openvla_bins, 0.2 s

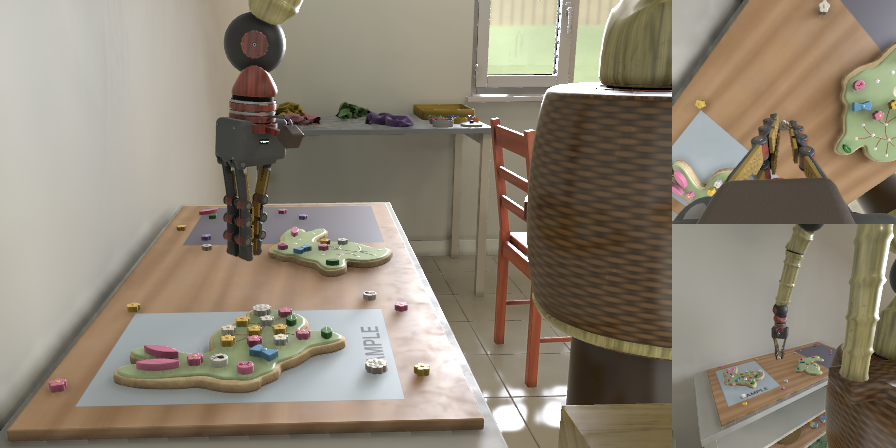R -127 27 1002, -7 96 26, 66 -15 73, 15. Base. Camera 353, -1 -97 -25

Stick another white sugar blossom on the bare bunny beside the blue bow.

154 122 152 128 130 130 19 128 128 128
